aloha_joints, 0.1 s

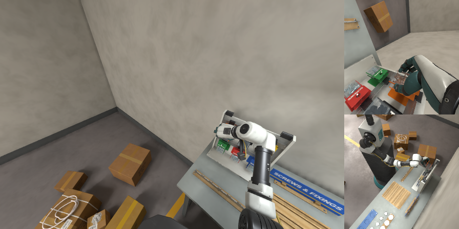R joints 37 -3 81 -156 80 82, 622 -39 238, 63 -18 -75, 7 98 -17, 40, tips 15 17 124, 21 68 124, 4 77 125, -12 73 122, -28 71 110. Torso joints 439. Base. Camera 71 36 751, 72 35 -60, 43 -90 0
[0.638, -0.053, 1.407, -2.724, 1.398, 1.427, 0.42, 0.015, 0.017, 0.124, 0.021, 0.068, 0.124, 0.004, 0.077, 0.125, -0.012, 0.073, 0.122, -0.028, 0.071, 0.110, 0.439, 0.000, 0.000, 0.000]

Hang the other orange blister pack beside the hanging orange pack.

[0.667, -0.040, 1.327, -2.707, 1.345, 1.399, 0.26, 0.014, 0.027, 0.122, 0.021, 0.069, 0.124, 0.004, 0.071, 0.124, -0.013, 0.070, 0.121, -0.028, 0.072, 0.110, 0.439, 0.000, 0.000, 0.000]
